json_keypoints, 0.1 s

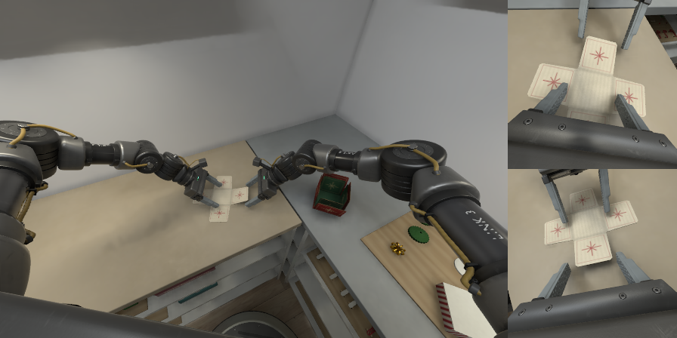R 559 92 825, -9 67 -74, 99 14 0, 84. L 544 216 817, 9 -66 -74, -99 -14 0, 87. Base. Camera 129 11 1425, 68 10 -73, 14 -99 0
{"right": {"points": [570.1, 12.0, 913.9, 507.3, 84.7, 825.1, 610.5, 99.0, 824.9]}, "left": {"points": [533.4, 295.5, 905.9, 491.2, 208.5, 816.8, 597.6, 223.2, 816.8]}, "base": [0.0, 0.0, 0.000]}

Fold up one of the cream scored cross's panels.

{"right": {"points": [570.6, 13.1, 913.8, 507.7, 85.7, 824.9, 610.9, 100.0, 824.6]}, "left": {"points": [533.4, 295.6, 903.2, 491.1, 209.1, 813.8, 597.5, 223.7, 813.7]}}
